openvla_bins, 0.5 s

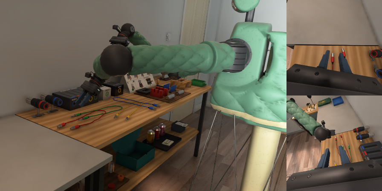R -186 -253 1620, -43 75 -50, -86 -17 47, 30. L -328 39 1416, -56 79 -24, -69 -30 66, 30. Camera 607, 9 -96 -28

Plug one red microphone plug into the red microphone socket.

58 169 86 142 121 101 69 124 139 133 130 121 126 69
